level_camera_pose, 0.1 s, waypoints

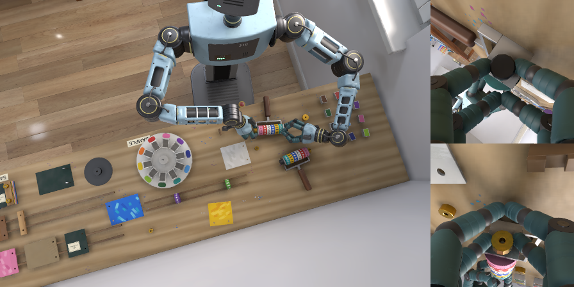R 170 1138 196, 48 87 -15, -9 22 97, 0, tips 19 -4 130, 19 9 130, -19 18 131, -19 -18 131. L 322 1118 200, -83 50 25, 7 54 -84, 18, tips 19 17 130, 19 -17 130, -19 -6 127, -19 5 127. Base. Camera 1164, 0 99 12, 100 0 0
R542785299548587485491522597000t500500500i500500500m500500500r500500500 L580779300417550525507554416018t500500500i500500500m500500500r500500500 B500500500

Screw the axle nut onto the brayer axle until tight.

R543784299547588496490510599000t500501500i500497499m500494498r500505499 L580779301418557510508529405004t500486495i500522491m500509495r500490495
